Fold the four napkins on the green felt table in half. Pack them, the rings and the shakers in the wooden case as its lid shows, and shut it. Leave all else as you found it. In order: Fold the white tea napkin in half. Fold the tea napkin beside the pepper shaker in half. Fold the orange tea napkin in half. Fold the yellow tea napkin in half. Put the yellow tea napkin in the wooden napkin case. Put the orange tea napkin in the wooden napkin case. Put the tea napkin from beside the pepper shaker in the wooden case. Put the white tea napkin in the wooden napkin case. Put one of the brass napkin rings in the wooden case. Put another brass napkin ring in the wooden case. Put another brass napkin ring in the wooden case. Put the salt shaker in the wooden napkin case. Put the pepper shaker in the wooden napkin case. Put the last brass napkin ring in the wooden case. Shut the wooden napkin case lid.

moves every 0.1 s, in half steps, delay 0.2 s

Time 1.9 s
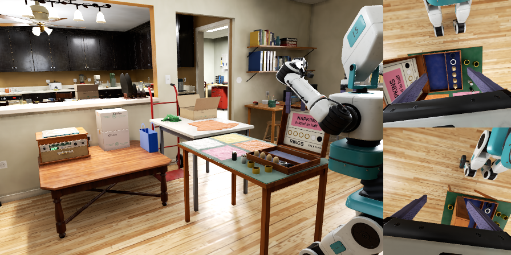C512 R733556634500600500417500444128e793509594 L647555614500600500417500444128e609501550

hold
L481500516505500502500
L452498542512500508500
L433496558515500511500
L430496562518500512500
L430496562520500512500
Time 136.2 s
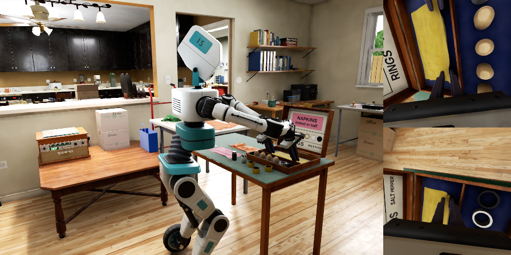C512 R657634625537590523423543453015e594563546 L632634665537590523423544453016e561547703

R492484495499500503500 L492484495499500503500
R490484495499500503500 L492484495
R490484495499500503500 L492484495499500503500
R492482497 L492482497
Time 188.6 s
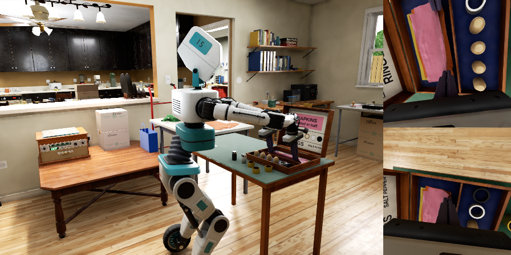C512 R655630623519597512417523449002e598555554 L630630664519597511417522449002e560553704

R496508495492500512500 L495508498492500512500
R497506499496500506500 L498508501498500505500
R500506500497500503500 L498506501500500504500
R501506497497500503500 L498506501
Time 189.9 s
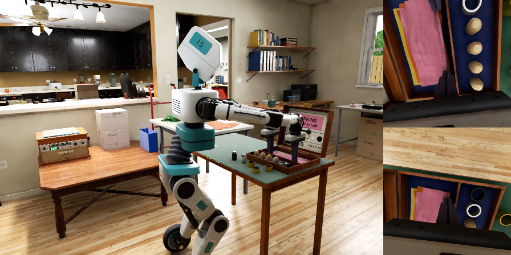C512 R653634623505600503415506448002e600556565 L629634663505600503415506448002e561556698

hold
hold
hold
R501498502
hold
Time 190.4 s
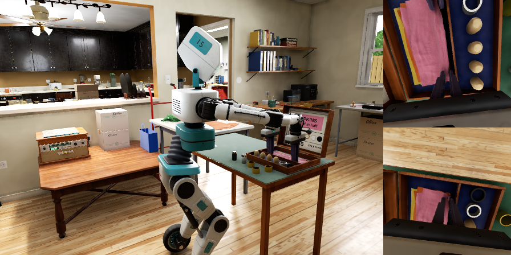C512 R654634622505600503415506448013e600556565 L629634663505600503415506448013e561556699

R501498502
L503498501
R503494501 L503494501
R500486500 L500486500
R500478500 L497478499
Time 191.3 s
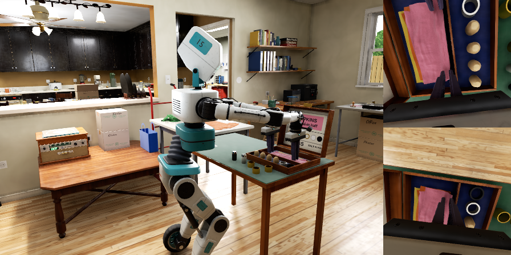C512 R654629623506600504415507448013e600554565 L629629663506600504415507448013e561554700

R483466507 L481464505
R476458509e498476484 L476458509
R474456510e498474484 L474458510
R474458510500500500500 L474460510
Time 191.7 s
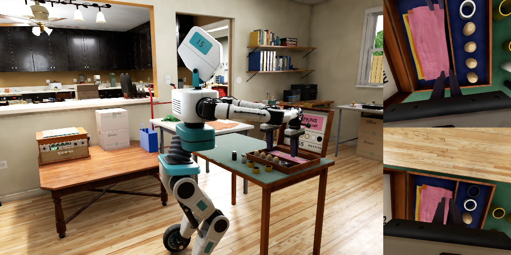C512 R652623623506600504415507448013e600552563 L627623664507600504415508448013e561551704

R473460513 L475458512
R474458510 L474456510
R474458510 L472458511
R464462518 L464464518
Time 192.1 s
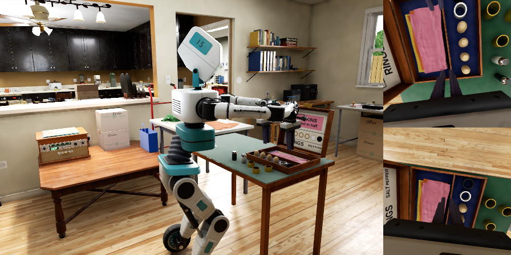C512 R646614626507600504415508448013e600547560 L622614666507600504415508448013e559546711

R446474532499500503500 L448474531499500503500
R434482541498500505500 L434480541500500504500
R432482546498500505500 L429484545498500505500
R431482544498500505500e502484527 L431484544498500505500
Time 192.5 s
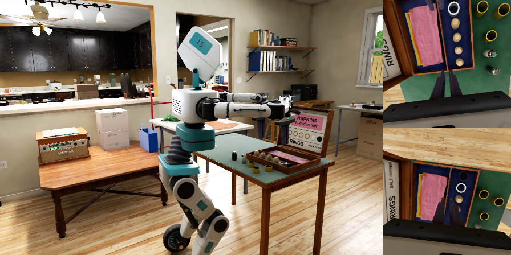C512 R638606630507600504415508448013e600544560 L613606670507600503415508448013e555543721

R431482544 L431482544498500505500
R430482542497500503500 L431482544498500505500
R431482544498500505500 L431482544498500505500
R431482544498500505500 L431482544498500507500
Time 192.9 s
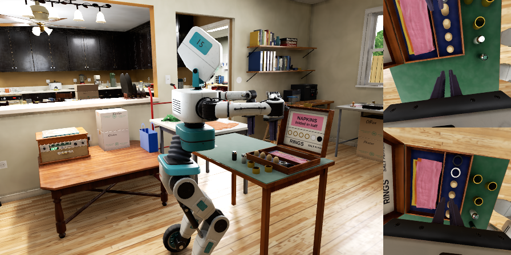C512 R623602640504600502415504448013e601541566 L598602680504600502415505448013e546541735

R432482541498500505500 L432482541
R448486533 L448486531498500505500
R474494516 L474494516
hold
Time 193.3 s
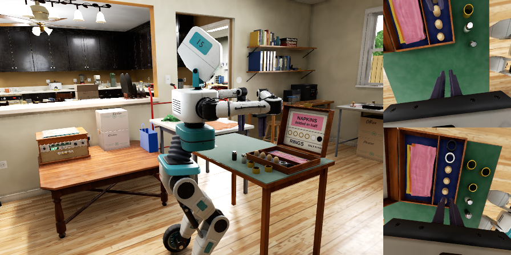C512 R606598650501600500415501448013e601539576 L581598690501600500415501448013e533541749

hold
hold
B500500503
B500500511
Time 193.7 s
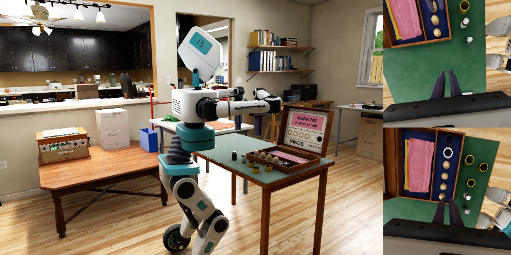C512 R604597651500600500415500448013e601539576 L579597692500600500415500448013e532541749

B500500522
B500500534
R499500503 B500500544
L499500503 B500500553
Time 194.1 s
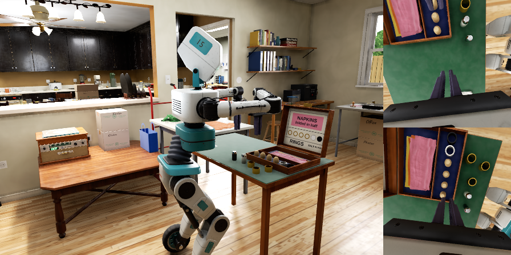C512 R603597655500600500416500445013e603539580 L577597694500600500416500445013e528541750

R501500502500498500500 B500500561
B500500568
R498500501 B500500573
B500500576
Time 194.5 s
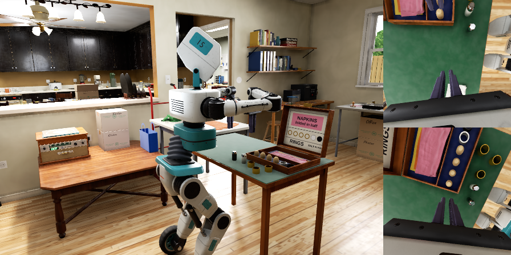C512 R597597672500600500426500432013e609539598 L565597707500600500426500433013e508541754

B500500577
B500500577
B500500574
B500500570
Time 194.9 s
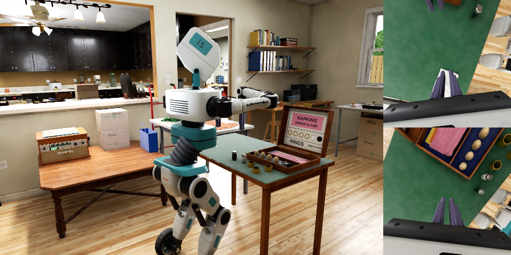C512 R584597695500600500444500417013e612539626 L545597722500600500444500417013e478541754

B500500564
B500500556
B500500547
R502500499 B500500537
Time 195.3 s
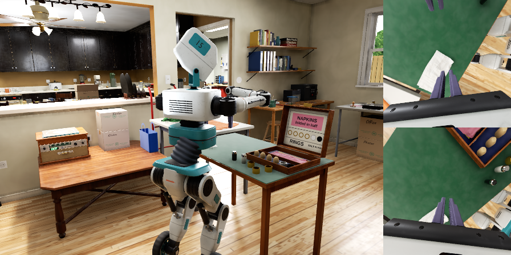C512 R567597713500600500463500407013e609539651 L523597731500600500463500407013e450541748

L502500499 B500500527
R502500499 B500500515
R502500499 L502500499
R502500499500502500500
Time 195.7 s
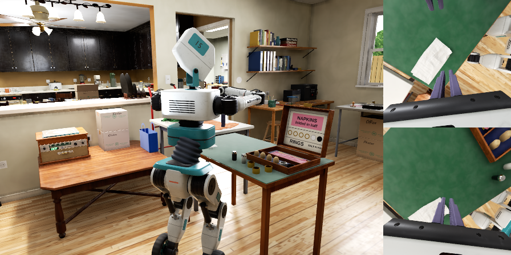C512 R556597721500600500475500403013e605539665 L510597733500600500474500403013e436541742

hold
hold
R486510501500512500510 L496510519500512500510
R469520503500524500500 L494520534500524500500
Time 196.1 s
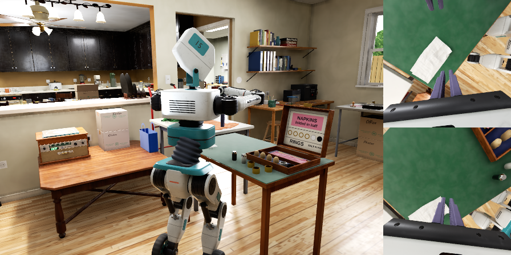C512 R556597722500600500475500403013e605539666 L509597733500600500475500403013e436541742

R463524504500528500500 L493524542500528500500
R465522503500530500500 L493522542500530500500
R465522503500530500500 L492522540500530500500
R465522505500528500500 L492522540500528500500
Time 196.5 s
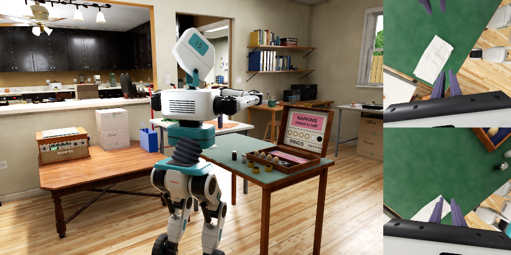C512 R549601722500600500458500409023e601542669 L508601741500600499458500409021e434543742

R465524505500528500500 L493524542502528499500
R465524503500528500500 L493524542502528499500
R465522503500528500500 L493522542500528500500
R465522505501528502500 L493520542500528500500
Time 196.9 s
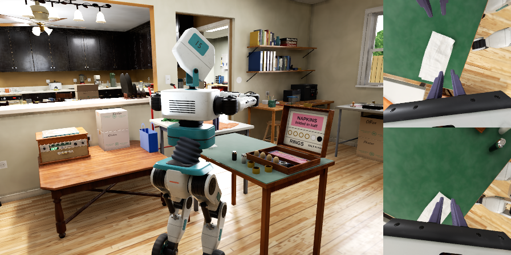C512 R543606723500600500442500419023e597544672 L507606748500600500442500419023e432545741

R465522505501528502500 L494522539502530499500
R465522503500528500500 L492524540502530499500
R465522503500528500500e475506514 L493522542500528500500
R465526505500526500500e473506515 L492526540500526500500
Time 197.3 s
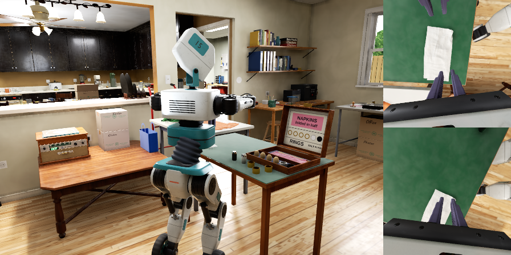C512 R535611724500600500425500433023e592547675 L505611757500600500425500434023e432547741

R466548507500516500500 L484548525502516499500
R468572506 L473572513
R469580508 L469580510
R471574507 L471574507
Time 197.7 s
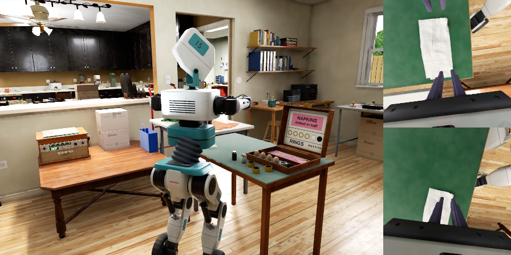C512 R527618725500600499415500448023e586550679 L503618765500600500415500448023e431550741

R482546505 L481546505
hold
hold
hold
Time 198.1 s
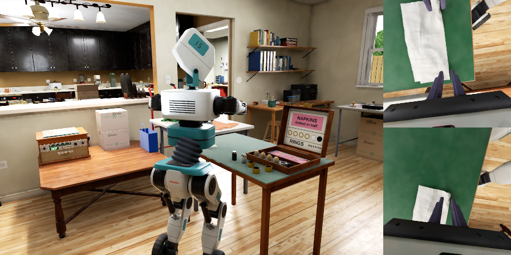C512 R521633726500600499415500448023e580558680 L497633767500600500415500448023e427556739

R500518500 L500518500
R500534500500502500500 L500534500
R500530500 L500530500
R498514501 L501514502500502500500
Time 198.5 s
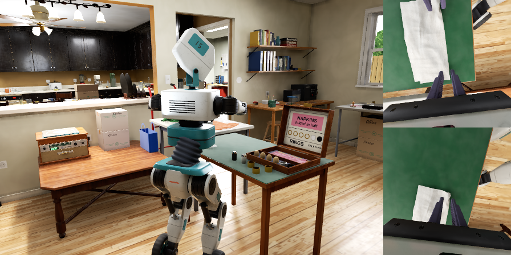C512 R521634726500600500415500448023e580558680 L497634767500600500415500448023e427556739

R498508501 L500508500
R500508500 L500508500
R502508499 L500508500
R502506499 L500506500
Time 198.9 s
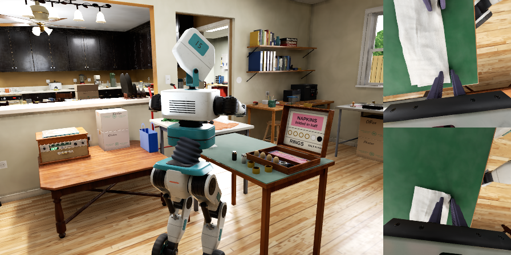C512 R521639726500600500414500449023e579561680 L497639767500600500414500449023e428558739

R500506500
R500506500500500500500
hold
hold
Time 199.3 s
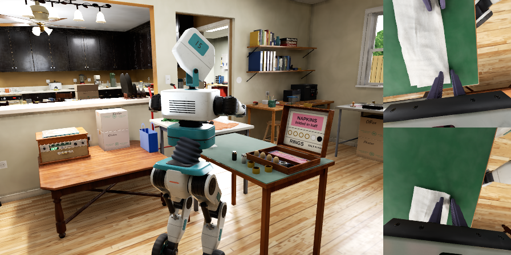C512 R521639726500600500414500448023e579561680 L497639767500600500414500449023e428559739

R503506501500500500497 L500506500500500500497
R503506501500500500496
R505506502
L497506499498500501497
R505506502499500503497
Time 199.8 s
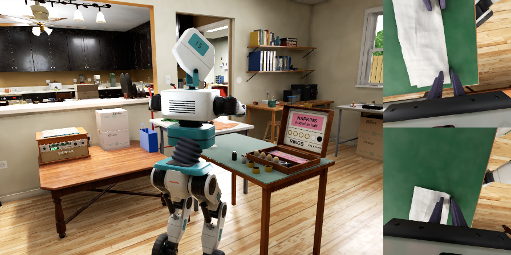C512 R521639726501600500414501448023e579561680 L497639767500600501414501449020e428559739

L497506497499500503497
R505506502500500500497
R506506504 L495506498498500501497
R505506502500500500497
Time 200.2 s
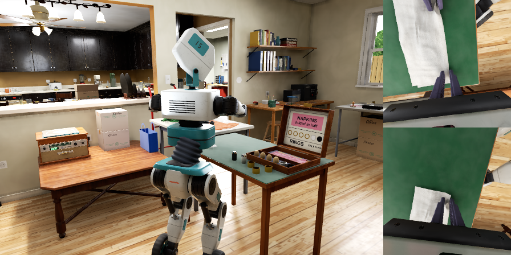C512 R522639726500600500414500448016e580561680 L497639767500600501414501449015e428559739

L497506499498498501497
R503506501500500500497
L500506500500500500497
hold
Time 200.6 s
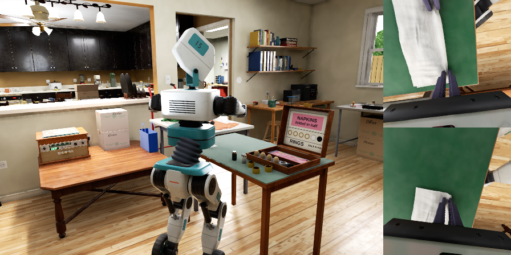C512 R522639727500600500414500448010e580561679 L496639767500600500414500448009e428559739

R502506499500500500497
hold
hold
R504498500 L505498502500500500497
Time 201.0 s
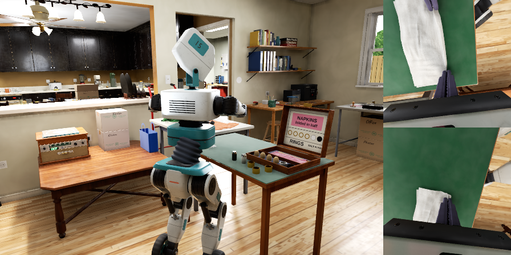C512 R522639727500600500415500448002e580561679 L496639767500600500414500448002e427559739

R505490502e504488500 L510488505
R506482504500500500504e503482503 L511480506
R505478502 L509478507500500500504
R504480500 L508482505
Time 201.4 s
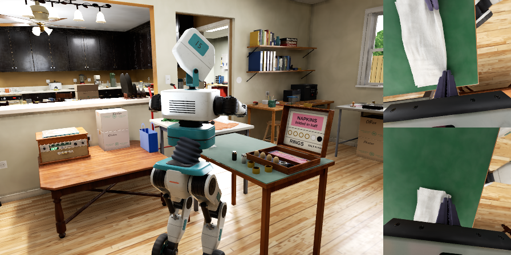C512 R523638727500600500414500448002e581560679 L497638767500600500414500448002e428558739

R505478502499500498500 L511478506
R512468508500500496500 L516468509501500497500
R520456514504500494500 L522456513504500494500
R525452514504500494500 L525452514505500492500
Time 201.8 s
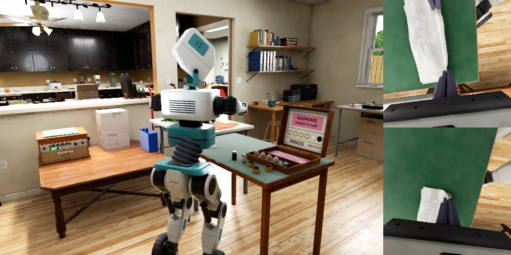C512 R524634728500600500414500448002e581557680 L499634768500600500414500448002e430556740

R525452514503500492500 L525450514503500492500
R523452515503500492500 L523452515503500492500
R526452511505500492500 L524452512505500492500
R530450499505494492500 L519452495506494493500e496478501
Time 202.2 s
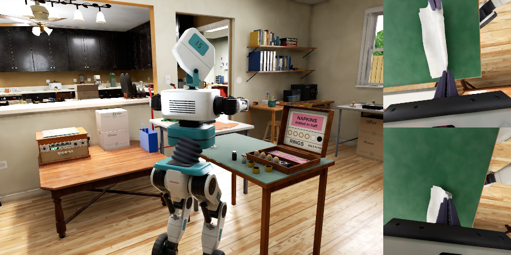C512 R529624731505600503415506448002e583552680 L504623771505600503415506448002e431553741

R532450490505488492500 L517450476506488493500e489474500
R532450483507484491500 L513450467505484492500
R532452483507484491500 L512452465507484491500
R534452483505484492500 L512452465505484492500
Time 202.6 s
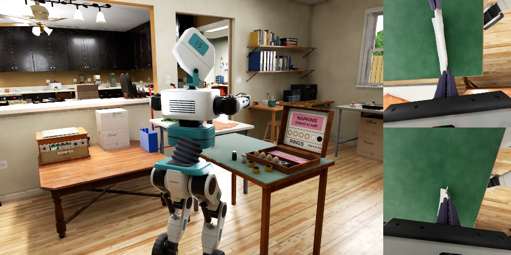C512 R535612731511599508418513445002e587544679 L509613770510599508418513445002e431548741

R534452483505484492500 L513450467505484492500
R532450483505486492500 L513452467506486493500
R532450483505486492500e527464477 L513452467506486493500
R532452483505484492500 L513450467505484492500
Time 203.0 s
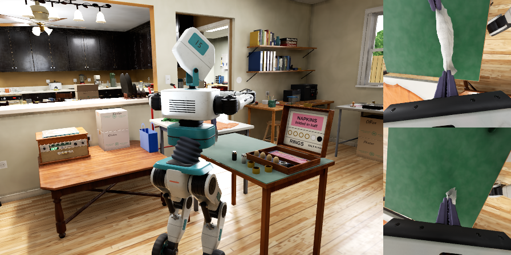C512 R542602727515598515426522436002e594538674 L512602763516598514426521436002e427544740

R530454484505486492500 L511454468505486492500
R519472488502492495500 L507472480503492497500
hold
L501500502500500500500
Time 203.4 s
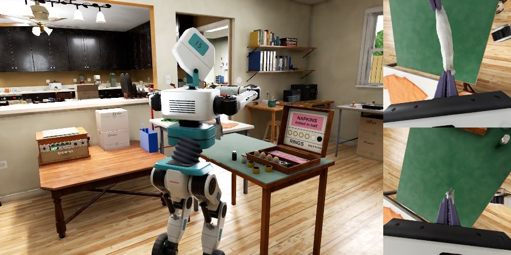C512 R549591724519596522435529430002e600531669 L514591756520596521435529430002e427541740

R498500501
L500500500
hold
hold
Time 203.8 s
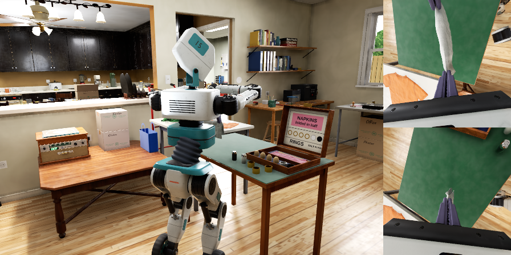C512 R550590723520596522436529429002e600530669 L515590755519596522436529429002e428540741

hold
hold
hold
hold
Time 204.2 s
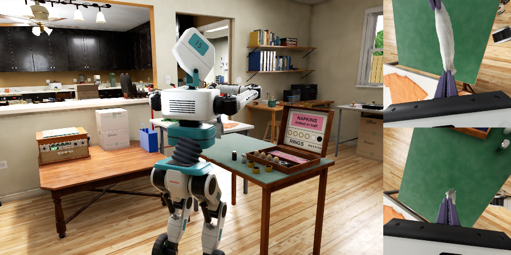C512 R550590723520596522436530429002e600530669 L515590755519596522436529429002e428540741

hold
hold
hold
B500500496
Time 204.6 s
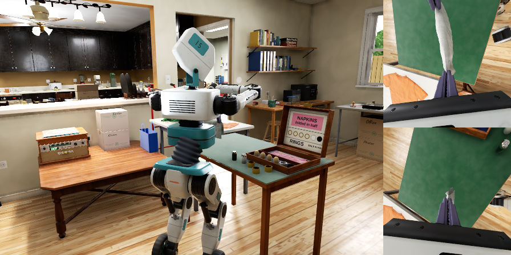C512 R550590723520596522436530429002e600530669 L515590755519596522436529429002e428540741

B500500487
B500500475
R502500499 L502500499 B500500463
R504500499 L504500499 B500500453
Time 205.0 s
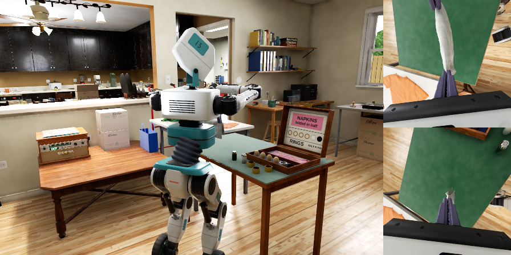C512 R552590722520596521435530430002e601530667 L517590754520596522435529430002e430540742

B500500444
B500500436
B500500430
B500500426
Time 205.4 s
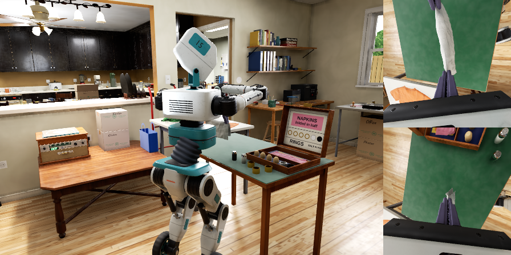C512 R565590713523596518426530440002e606530651 L535590750523596519426529440002e447540749

L502500499 B500500424
B500500424
B500500426
B500500429
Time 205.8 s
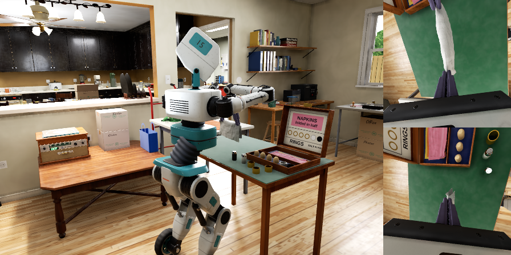C512 R582590695527596513414530458002e609530625 L561590737526596513414529458002e476540756

B500500434
B500500441
L498500501 B500500450
B500500460
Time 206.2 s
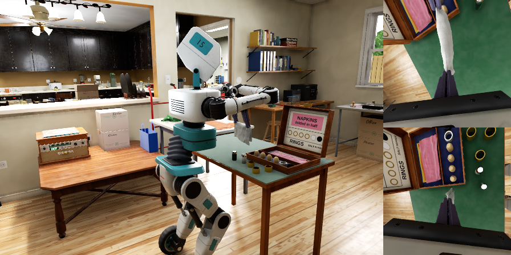C512 R595590673529596507407529477002e606530600 L584590719528596507407529477002e505540757

L499500503 B500500471
B500500482
R499500503
L499500503
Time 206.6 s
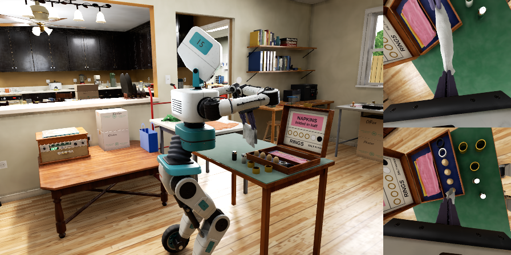C512 R600590660529596503405529489002e602530586 L595590707529596504405529490002e521540754

hold
hold
hold
R500500500
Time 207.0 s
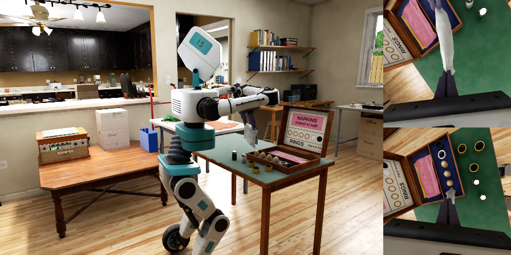C512 R600590659529596503405530490002e601530585 L596590706529596503405529491002e522540754

hold
R518500495499496498500 L512500493501496497500
R546500486500490496500 L531500480500490496500
R565502479502486495500 L543500473502486495500
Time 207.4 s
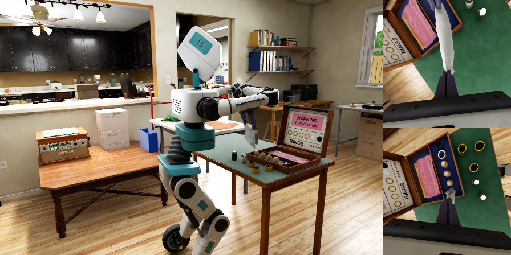C512 R601590659529596503405530490002e601530585 L596590706529596503405529491002e522540754

R569502478504486494500 L547500471503486492500
R567500478503486492500 L545500472502486493500
R567500480503486492500 L545500472502486493500
R569500480502486493500 L545500472502486493500
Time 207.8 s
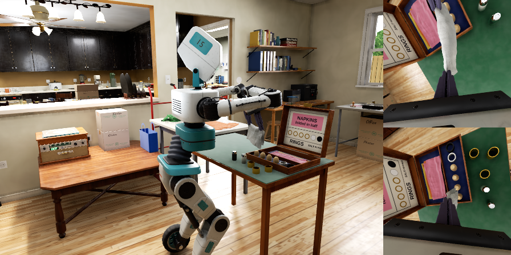C512 R613590655532594507407533482002e602532577 L604590701532594508407533483002e530540749

R569500478502486493500 L544502470502486493500
R567500480502484493500 L545500472502486493500
R567500480503484492500 L545500472503486492500
R566500481504486494500e496502467 L543500473503486492500
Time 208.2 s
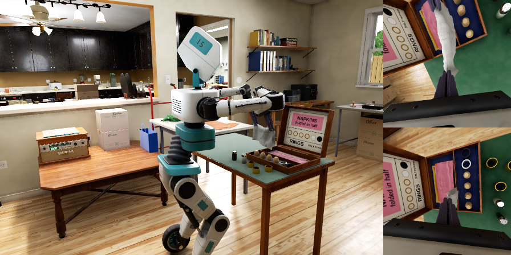C512 R628590651536593512412538473002e602534568 L614590695535593512411537473002e539539741

R567500478502486493500 L543500473501486491500
R567498480502486493500 L545498472501486491500
R567500480503486492500 L545500472502486493500
R567500480503486492500 L545500472503486492500
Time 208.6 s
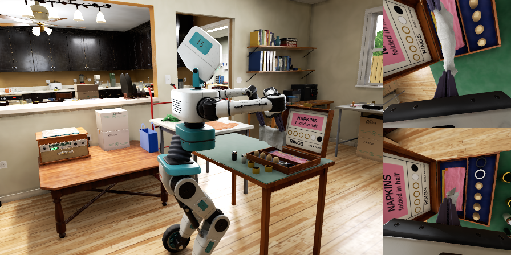C512 R643590646538591518417542463002e601535561 L624590689539590518417543464002e547539731

R567500478502486493500 L543500473503486492500
R562504482502488495500 L544502476502490495500
R556510485 L549508483
R553514486 L553512486499498498500
